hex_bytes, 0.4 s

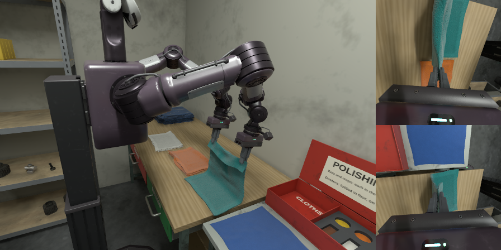R 246 415 719, -16 98 -8, -88 -18 -44, 4. L 148 414 918, -16 98 -8, -88 -18 -44, 4. Base. Camera 1441, 1 34 94, 100 -3 0

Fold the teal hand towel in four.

80666A9487CB7F97FEFFF80866D9537C78027EDFFF800800800
